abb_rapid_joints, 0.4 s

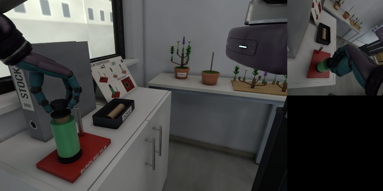R joints -51 87 -69 57 43 93 122, 576 150 182, 2 0 -100, -52 -86 -1, 33, tips 12 23 124, 22 71 126, 4 72 125, -13 65 121, -28 67 109. Torso joints 847. Base. Camera 293 467 344, 19 -91 -36, -98 -19 -1
MoveAbsJ [-51.1,86.6,-69.3,57.0,43.3,92.6,121.7], vmax, fine, tool0;
g_MoveTo 33.5;
Set_thumb [11.7,23.0,124.2];
Set_index [22.0,71.5,125.5];
Set_middle [4.1,71.6,125.0];
Set_ring [-13.0,65.3,121.2];
Set_little [-28.0,67.4,108.9];
Set_torso [846.9];
Set_base [0.0,0.0,0.0];

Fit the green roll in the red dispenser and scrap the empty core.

MoveAbsJ [-49.8,86.7,-68.9,55.3,43.8,95.1,124.8], vmax, fine, tool0;
g_MoveTo 18.6;
Set_thumb [20.4,56.0,112.2];
Set_index [20.4,51.2,119.6];
Set_middle [4.2,62.5,122.2];
Set_little [-28.0,67.3,108.9];
